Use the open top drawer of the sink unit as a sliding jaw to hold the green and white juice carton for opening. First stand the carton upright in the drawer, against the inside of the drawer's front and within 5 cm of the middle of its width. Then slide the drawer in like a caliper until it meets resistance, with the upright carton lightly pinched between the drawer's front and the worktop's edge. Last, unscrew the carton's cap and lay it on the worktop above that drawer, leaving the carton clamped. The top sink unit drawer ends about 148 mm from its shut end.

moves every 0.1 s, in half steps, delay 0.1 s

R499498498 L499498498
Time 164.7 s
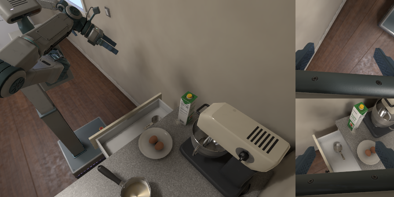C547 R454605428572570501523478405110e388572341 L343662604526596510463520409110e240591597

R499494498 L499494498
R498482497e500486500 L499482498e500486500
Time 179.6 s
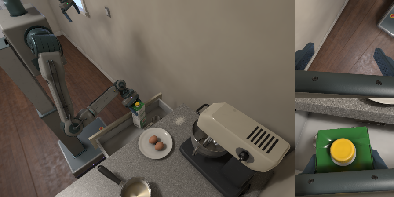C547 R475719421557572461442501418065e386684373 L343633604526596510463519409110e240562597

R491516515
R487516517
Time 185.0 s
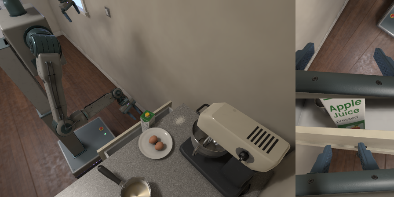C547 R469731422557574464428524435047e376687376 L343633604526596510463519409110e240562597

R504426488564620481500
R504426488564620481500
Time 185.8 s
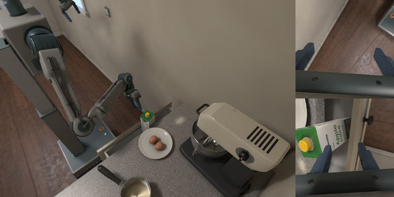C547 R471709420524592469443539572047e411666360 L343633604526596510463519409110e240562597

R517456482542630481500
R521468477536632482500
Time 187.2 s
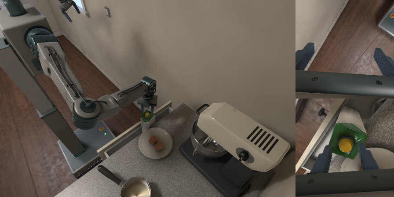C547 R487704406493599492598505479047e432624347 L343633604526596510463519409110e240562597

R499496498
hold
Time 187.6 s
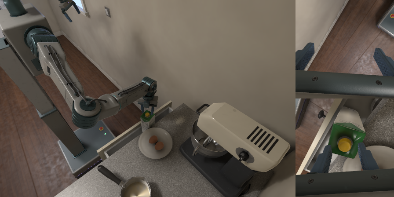C547 R487704406493599492597505477047e432623346 L343633604526596510463519409110e240562597

R495520492509500492491
R493524493511500491500
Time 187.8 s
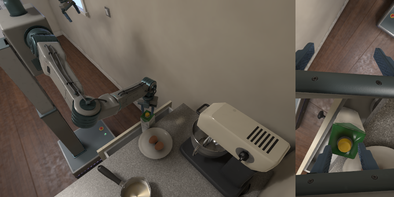C547 R487705405495600494597504477047e433618346 L343633604526596510463519409110e240562597

R493520497511500491500
R496512500
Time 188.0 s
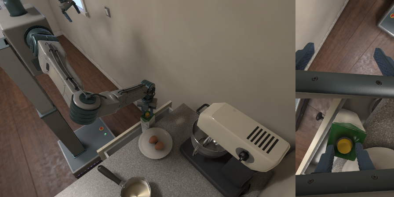C547 R486707405497600497597502477038e434612346 L343633604526596510463519409110e240562597

hold
hold
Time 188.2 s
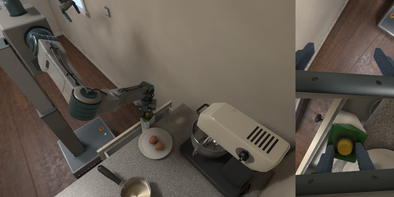C547 R486708405499600498597501477038e435609346 L343633604526596510463519409110e240562597

R499498498500500500462
hold
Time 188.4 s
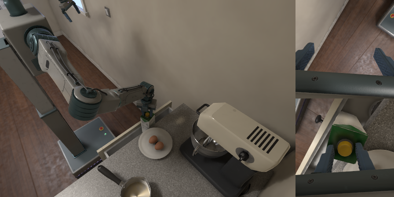C547 R486708405499600499597501477026e435610346 L343633604526596510463519409110e240562597

hold
hold
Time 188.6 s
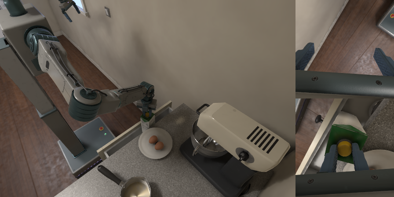C547 R486708405499600499597501477025e435610346 L343633604526596510463519409110e240562597

hold
R498504497
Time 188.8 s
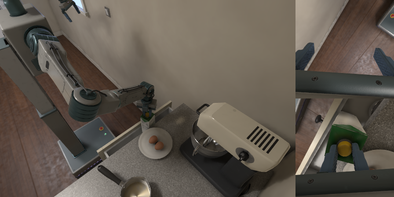C547 R486708405499600499597501477025e435611346 L343633604526596510463519409110e240562597

R498510497
R500516496
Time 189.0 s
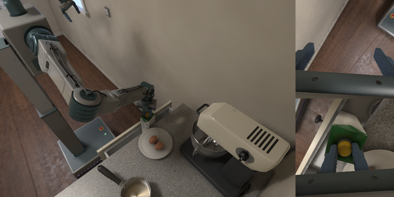C547 R486708405499600498597501477025e434612345 L343633604526596510463519409110e240562597

R499520494502494499500
R499520494503464501500
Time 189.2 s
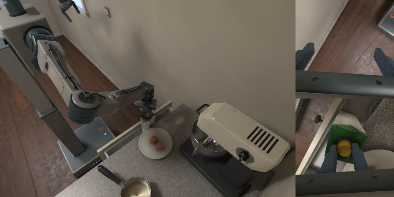C547 R486708405499600498597501478025e433615345 L342633604526596510463519409110e240562597

R500522496501430502500
R500522496501404502500
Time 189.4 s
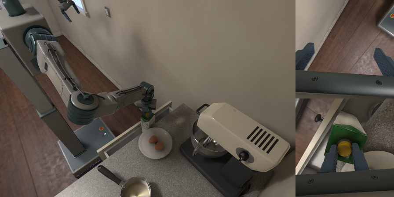C547 R486708405499600498600501491025e433616345 L342633604526596510463519409110e240562597

R499522494502396503500
R499522494502420503500
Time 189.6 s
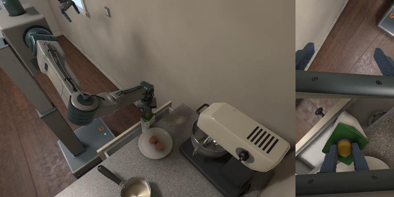C547 R487708405500600498598501519025e432616345 L342633604526596510463519409110e240562597

hold
hold
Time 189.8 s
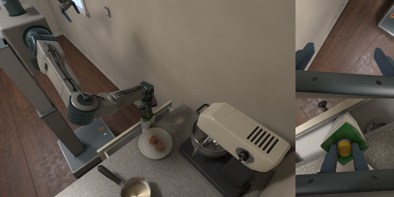C547 R487708405500600498593501536025e432617345 L342633604526596510463519409110e240562597

hold
hold
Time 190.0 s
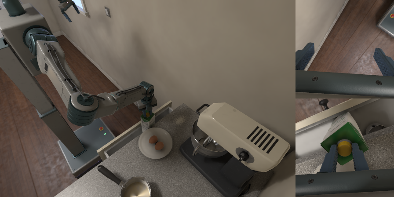C547 R487708405500600498592501538025e432617345 L342633604526596510463519409110e240562597

hold
R497516495502456503500
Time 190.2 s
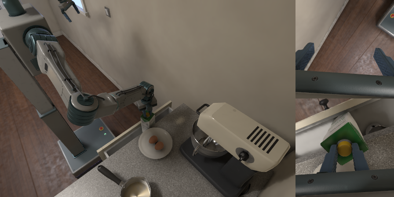C547 R487708405500600498592501539025e432617345 L342633604526596510463519409110e240562597

R496510498502412503500
R496508498502376503500
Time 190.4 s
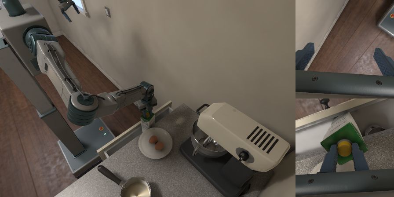C547 R487708406500600498583501555025e433615345 L342633604526596510463519409110e240562597

R496506498502364503500
R493504497503360505500
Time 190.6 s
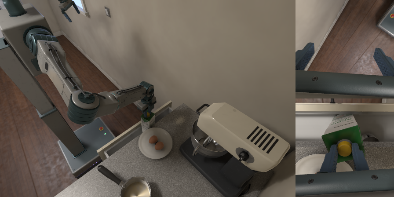C547 R487708406500600499558501582025e434613345 L343633604526596510463519409110e240562597

R493504497500360504500
R492504495500358504500
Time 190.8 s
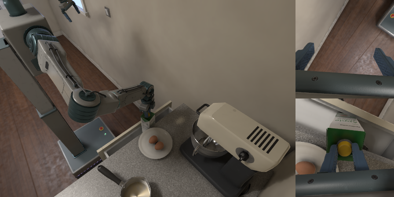C547 R487708406500600499522501598025e434611346 L343633604526596510463519409110e240562597

R492504495500358504500
R494504494500358504500
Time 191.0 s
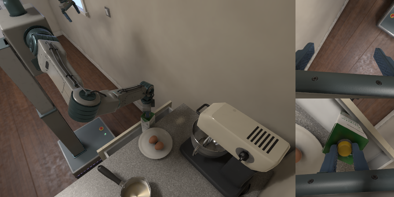C547 R487708406500600499483501598025e435611346 L343633604526596510463519409110e240562597

R494504494499358503500
R494504494499358503500
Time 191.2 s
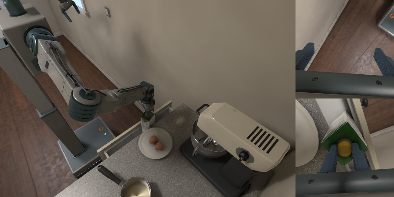C547 R487708406500600500446500584025e435611346 L343633604526596510463519409110e240562597

R494504494499358503500
R496504493499358503500
